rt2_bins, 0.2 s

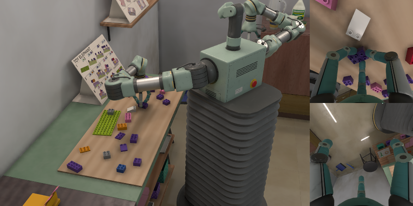R 261 -429 239, 0 0 -100, 37 93 0, 142, tips 0 -82 147, 71 41 147, -71 41 147. L 418 257 34, 0 0 -100, 92 39 0, 27, tips 0 19 144, 21 -9 145, -21 -9 145. Base. Camera -963 1225 1056, 68 -52 -52, -62 -78 -3

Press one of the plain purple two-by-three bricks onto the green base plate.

0 128 128 128 128 128 128 0 128 128 128 128 128 128 128 128 128 127 133 142 128 128 123 234 128 122 124 120 132 121 135 132 121 128 128 128
